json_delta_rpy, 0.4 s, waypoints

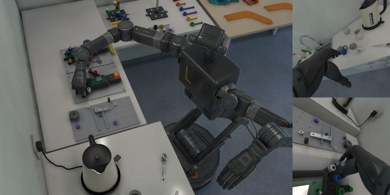R 565 -377 901, 3 4 -100, 62 78 5, 2, tips 15 35 124, 16 58 125, 7 44 71, -9 40 63, -21 39 56. L 352 503 1199, 0 0 -100, -100 0 0, 96, tips 15 12 123, 21 -106 124, 4 -106 125, -13 -107 122, -28 -104 102. Base. Camera 914 706 2250, -37 -50 -78, -83 55 4

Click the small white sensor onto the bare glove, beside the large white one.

{"right": {"position": {"x": 0.4, "y": 0.1, "z": 2.1}, "grip": 0.00, "thumb": {"thumb_x": 1.2, "thumb_y": 11.2, "thumb_z": -3.5}, "index": {"index_x": 1.3, "index_y": -10.0, "index_z": -3.3}, "middle": {"middle_x": 0.0, "middle_y": 0.1, "middle_z": -5.5}, "ring": {"ring_x": -0.9, "ring_y": -0.1, "ring_z": -5.2}, "little": {"little_x": 0.1, "little_y": 0.5, "little_z": -3.7}}, "left": {"position": {"x": 0.4, "y": -0.1, "z": -0.1}}}
